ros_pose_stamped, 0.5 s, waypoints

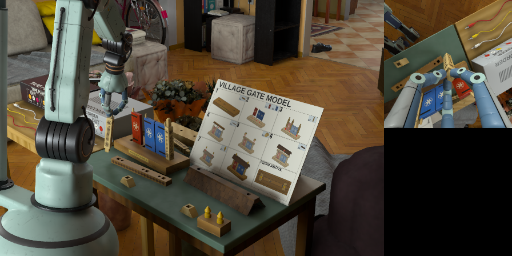R 332 195 190, 3 23 -97, 92 37 12, 10, tips 0 -12 146, 13 6 146, -12 5 146. Base. Camera -877 -978 812, 76 53 -38, 57 -82 -1
pose: {position: {x: 0.3323, y: 0.1955, z: 0.1897}, orientation: {x: -0.549, y: -0.828, z: -0.105, w: 0.051}}
gripper: {position: 0.0102}
thumb: {thumb_x: 0.0000, thumb_y: -0.0122, thumb_z: 0.1458}
index: {index_x: 0.0126, index_y: 0.0061, index_z: 0.1461}
middle: {middle_x: -0.0120, middle_y: 0.0053, middle_z: 0.1462}
base: {forward: 0.0000, left: 0.0000, turn_left: 0.000}

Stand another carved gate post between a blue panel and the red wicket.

pose: {position: {x: 0.3549, y: 0.1879, z: 0.1958}, orientation: {x: -0.818, y: -0.570, z: -0.052, w: 0.058}}
gripper: {position: 0.0068}
thumb: {thumb_x: 0.0000, thumb_y: -0.0121, thumb_z: 0.1458}
index: {index_x: 0.0102, index_y: 0.0054, index_z: 0.1450}
middle: {middle_x: -0.0093, middle_y: 0.0049, middle_z: 0.1451}
base: {forward: -0.0005, left: -0.0002, turn_left: 0.000}
